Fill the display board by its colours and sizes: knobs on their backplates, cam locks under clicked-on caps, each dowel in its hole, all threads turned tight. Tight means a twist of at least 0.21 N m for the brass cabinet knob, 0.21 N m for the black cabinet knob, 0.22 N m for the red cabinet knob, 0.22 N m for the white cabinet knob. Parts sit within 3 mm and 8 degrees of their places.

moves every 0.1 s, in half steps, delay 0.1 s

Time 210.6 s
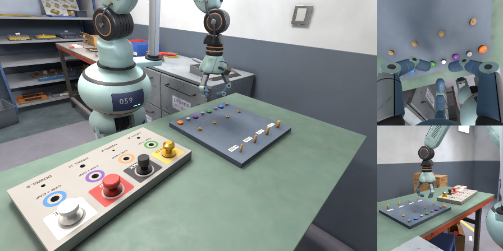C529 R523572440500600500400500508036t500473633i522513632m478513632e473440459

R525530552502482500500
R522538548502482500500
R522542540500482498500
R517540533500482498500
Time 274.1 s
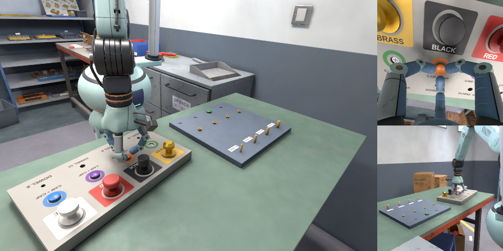C529 R462588364500600500415500447019t500483633i515509633m485509633e448458417

Rt500504500i495497500m505497500
R498504500t500505500i495497500m505498500
R498510500t500505500i495497500m505497500
R500516500t500505499i495497499m505497499
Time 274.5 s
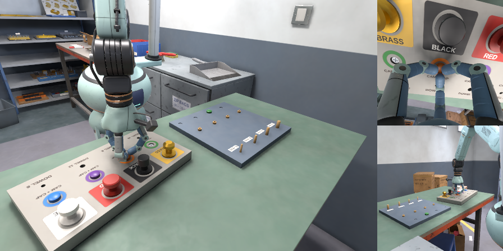C529 R462588364500600500415500447007t500488633i509505633m490506633e448458417

R500522500t500505500i496497500m504497500
R500528500m504498500
R500530500t500503498i495497497m505497497
Rt500512491i484491486m516491486
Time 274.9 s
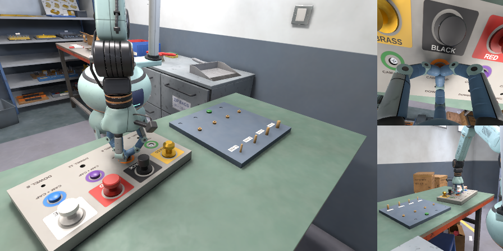C529 R462589364500600500415500447000t500492632i507504632m493504632e448458416

R500528500t500519484i475486473m524486474
R500512502t500520483i474485471m526486472
R500500502
R500498502
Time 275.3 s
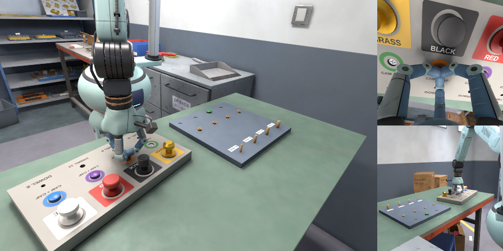C529 R462589364500600500415500447000t500494630i505504630m494503630e448459416

R500498502i474485470m526486471
Rt500520482
Ri474485469m526486470
R500498500i474485470m526486471
R507488509t500510490i483490481m517491482
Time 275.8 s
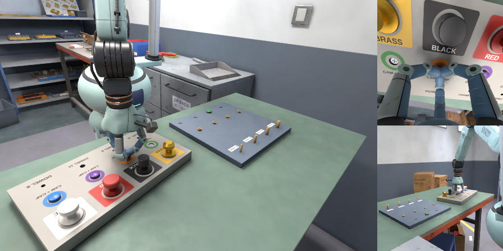C529 R462589364500600500415500447000t500494631i505503631m494503631e448458417

R516476523t500493499i503501496m498502496
R532474545500498500500t500478503i519511501m482511501
R548478566t500476505i521513503m480513503
R557486577500498500500
